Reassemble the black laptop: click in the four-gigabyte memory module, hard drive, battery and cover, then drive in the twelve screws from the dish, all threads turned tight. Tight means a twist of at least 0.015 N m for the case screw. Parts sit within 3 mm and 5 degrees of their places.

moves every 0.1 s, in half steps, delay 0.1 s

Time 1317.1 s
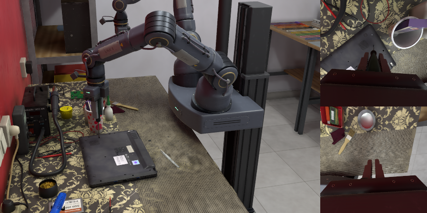C524 R452636704500600500477500597007e520538704 L440663574499600500557500582026e498571534

L503506495500610498500
L501506496500612498500
L502506498500610500500
L502506498500610500500e497530480
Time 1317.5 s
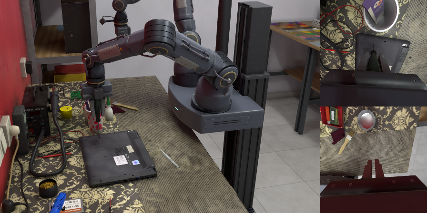C524 R452636704500600500477500597007e520538704 L440663574500600500599500515026e498576530

L502506498500612500500
L502506498500610500500
L502506498500612500500e495532483
L502506498500614500500
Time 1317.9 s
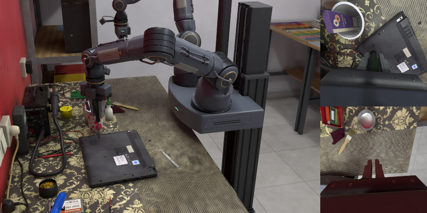C524 R452636704500600500477500597007e520538704 L439663574500600500585500448026e497580527

L502506498500612500500
L502506500500612500500e494530489
L502506500500610500500
L502506500500604500500
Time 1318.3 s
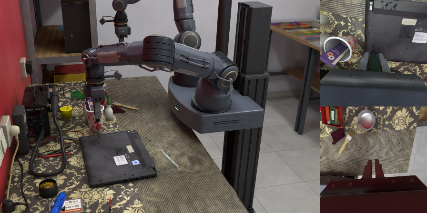C524 R452637704500600500477500597007e520538704 L439663574500600500510500400026e497587524

L502506500500568500500
hold
hold
L502506498500502500500
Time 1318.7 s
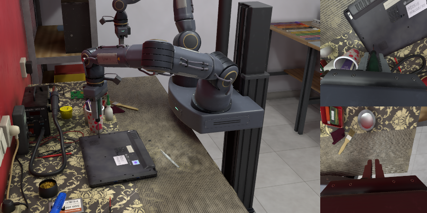C524 R452636704500600500477500597007e520538704 L439663574500600500471500404026e496588524

hold
hold
L504500497
L504494497500494500500e500504498
L504492497500456500500e500496502
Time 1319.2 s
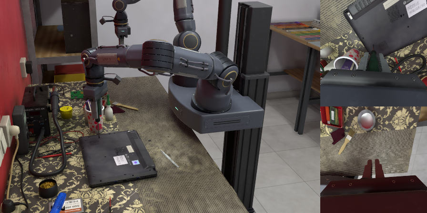C524 R452637704500600500477500597007e520538704 L439663574500600500471500404026e497588523

L502494500500414500500e501484508
L502496500500396500500
L502498500500392500500
L502498500500390500500e502480510
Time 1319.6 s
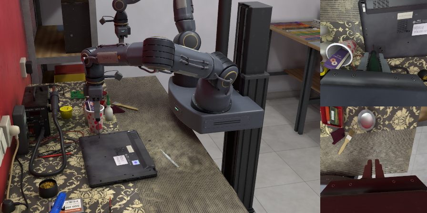C524 R452636704500600500477500597007e520538704 L439662574500600500533500405026e497583525

L504498499500392500500
L504498499500390500500
L504498499498392500500e500478514
L502498502498390500500
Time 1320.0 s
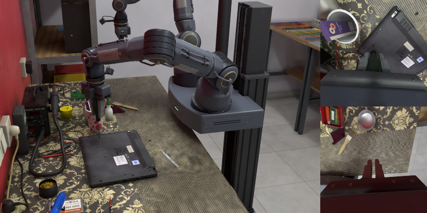C524 R452636704500600500477500597007e520538704 L440662574500600500591500459026e498579528

L502500502500392500500
L502498500500392500500e503480516
L504498499500390500500
L502498500500392500500
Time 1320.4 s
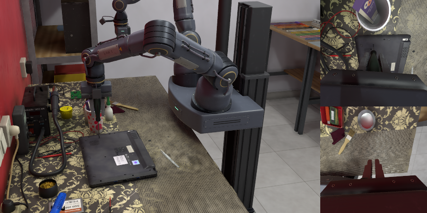C524 R452637704500600500477500597007e520538704 L440662574500600500593500537026e498574532

L502498502500390502500e501478518
L502498502500392502500
L502498502500392500500
L500498502500392500500
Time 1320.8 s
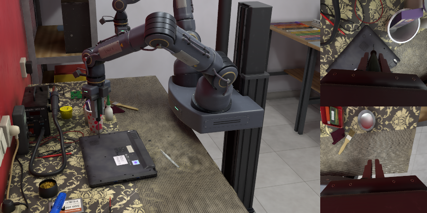C524 R452636704500600500477500597007e520538704 L440662574500600500536500593026e499568536

L500498500500390500500e500484522
L502498500500392500500
L502498500500392500500
L500498502500390500500e500482524
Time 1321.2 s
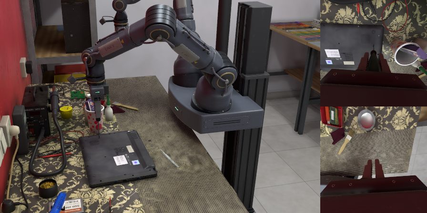C524 R452636704500600500477500597007e520538704 L440662574500600500457500590026e499564542

L500498500500392502500
L502500500500390500500
L502498500500390500500e500486526
L500498500500390500500
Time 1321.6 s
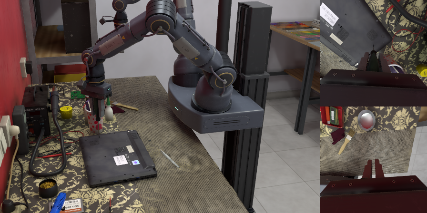C524 R452636704500600500477500597007e520538704 L439662575500600500405500531026e499561547

L500498498500390502500
L502498498500390502500
L502498500500398500500e498490525
L502502500500438500500
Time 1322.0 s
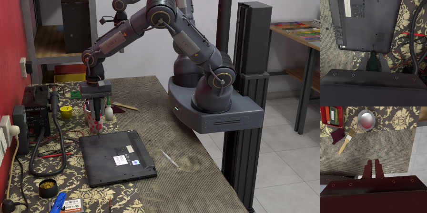C524 R452636704500600500477500597007e520538704 L439662574500600500412500452026e499557553

L502506500500476500500
L504508499
L502506500500508500500
L502506500500546500500
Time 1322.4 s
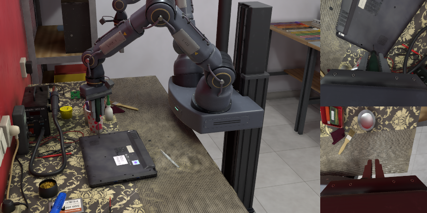C524 R452636704500600500477500597007e520538704 L439663574500600500423500436026e499558554

L502506500500586500500
L504506499500606500500
L504506499500612500500e496520464
L504506499500612500500
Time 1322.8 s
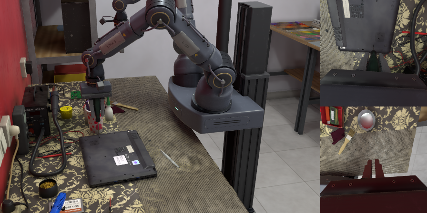C524 R452637704500600500477500597007e520538704 L439663575500600500400500493026e499560549

L504506499500612500500
L504506499500614500500
L504506497500612498500e497526468
L504506497502610498500
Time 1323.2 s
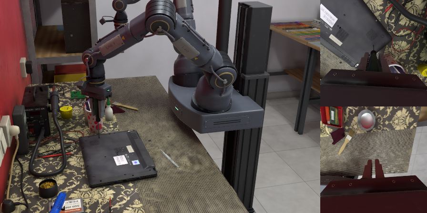C524 R452637704500600500477500597007e520538704 L439663575500600499427500568026e498564543

L504506497502610500500
L504506497500612500500
L504506497500612500500e495528472
L504506497500612500500
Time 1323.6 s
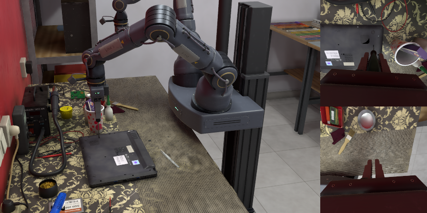C524 R452636704500600500477500597007e520538704 L440663575500600500498500600026e498568537

L504506497500614500500
L504506497500614500500e496530474
L504506497500612498500
L502506498500610498500
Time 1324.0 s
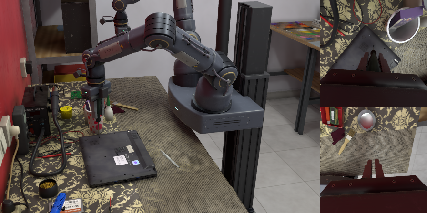C524 R452637704500600500477500597007e520538704 L440663574500600500572500569026e498573532

L502506498500612500500
L504506497500610500500e498530476
L502506498500610500500
L502506498500612500500
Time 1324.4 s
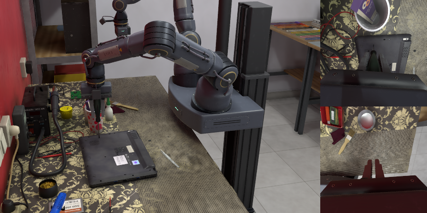C524 R452636704500600500477500597007e520538704 L440663574500600500600500496026e498578529

L502506498500614500500e495532483
L502506498500612500500
L502506498500610498500
L502506498500610498500e494532487
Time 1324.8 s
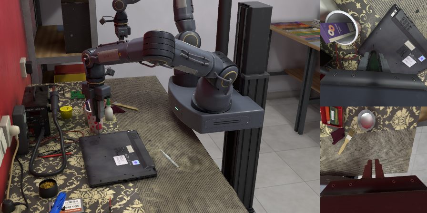C524 R452637704500600500477500597007e520538704 L439663574500600500565500424026e497583526

L502506500500614500500
L502506500500612500500
L502506500500604500500
L502506498500568500500
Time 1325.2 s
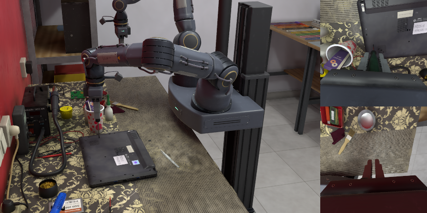C524 R452636704500600500477500597007e520538704 L439663574500600500499500400026e496587524

hold
hold
hold
L502500498e498508498
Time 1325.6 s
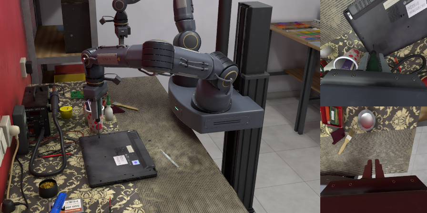C524 R452636704500600500477500597007e520538704 L439663574500600500470500404026e496588523

L504494497500494500500
L504492497500456500500
L502494500500414500500
L502498500500396500500e500482510
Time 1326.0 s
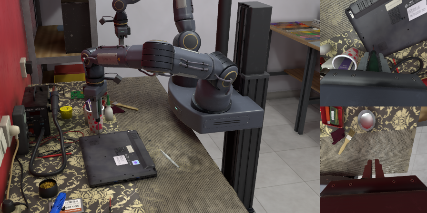C524 R452636704500600500477500597007e520538704 L439662574500600500492500400026e497586524

L502498500500392500500
L504498499500392500500
L504498499500390500500e502480512
L502498500500390500500
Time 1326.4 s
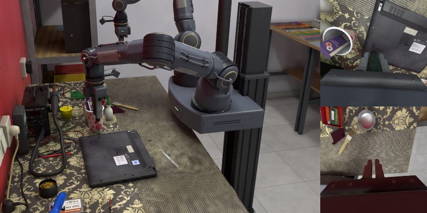C524 R452636704500600500477500597007e520538704 L439662574500600500567500426026e498581526

L502498500500392500500
L502496500498390500500e502478514
L504498501500392500500
L504500501500392500500
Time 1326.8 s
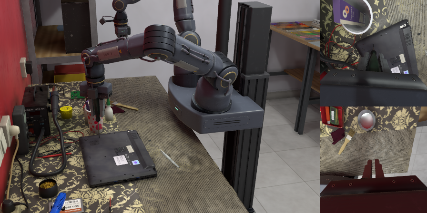C524 R452636704500600500477500597007e520538704 L440662574500600500599500488026e498578529

L504498501500392500500
L502498500500392500500e501480516
L502498500500390500500
L502498502500390500500
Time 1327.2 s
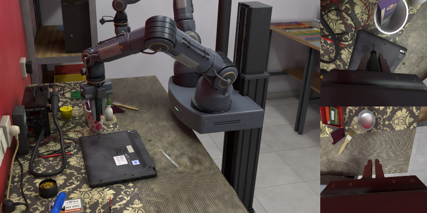C524 R452636704500600500477500597007e520538704 L440662574500600500570500571026e499571534

L500498502500392500500e499482520
L500498502500392500500
L500498500500390500500
L502498502498390500500e500482522
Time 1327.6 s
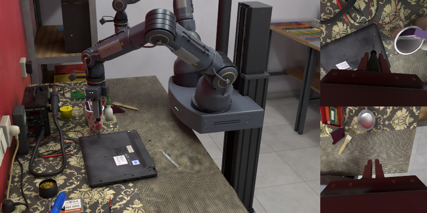C524 R452637704500600500477500597007e520538704 L440662574500600500496500600026e499567539

L502498502498392500500
L502498500500392502500
L500498498500390502500
L500498500500392500500
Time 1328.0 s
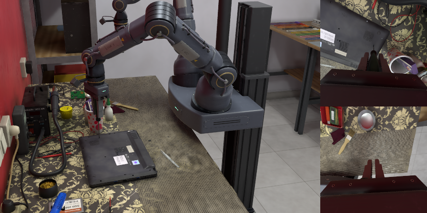C524 R452636704500600500477500597007e520538704 L440662574500600500425500566026e499562544

L500498500500390500500e498488525
L502498500500392500500
L502500498500390502500
L500498498500392502500
